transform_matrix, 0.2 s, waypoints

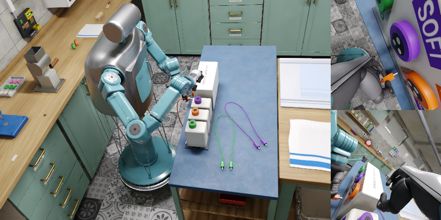R 468 -82 1098, 15 38 -91, 32 86 41, 13, tips 17 27 106, 17 67 108, 6 43 74. L 378 -32 922, 40 -82 -40, 5 -42 91, 4, tips 18 -32 107, 19 -59 107, 6 -45 62. Base. Camera 750 -1301 2158, -27 67 -69, 96 23 -15
right matrix: -0.937 0.316 0.146 0.468 0.348 0.856 0.382 -0.082 -0.004 0.408 -0.913 1.098; gripper: 0.013; thumb: 0.017 0.027 0.106; index: 0.017 0.067 0.108; middle: 0.006 0.043 0.074
left matrix: 0.916 0.047 0.399 0.378 0.380 -0.422 -0.823 -0.032 0.130 0.906 -0.404 0.922; gripper: 0.004; thumb: 0.018 -0.032 0.107; index: 0.019 -0.059 0.107; middle: 0.006 -0.045 0.062
base: 0.000 0.000 0.000

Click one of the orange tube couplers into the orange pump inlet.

right index: 0.017 0.067 0.107; middle: 0.006 0.043 0.075
left matrix: 0.916 0.047 0.399 0.378 0.380 -0.422 -0.823 -0.032 0.129 0.905 -0.404 0.922; gripper: 0.000; thumb: 0.019 -0.041 0.103; index: 0.020 -0.048 0.102
base: 0.000 0.000 -0.001
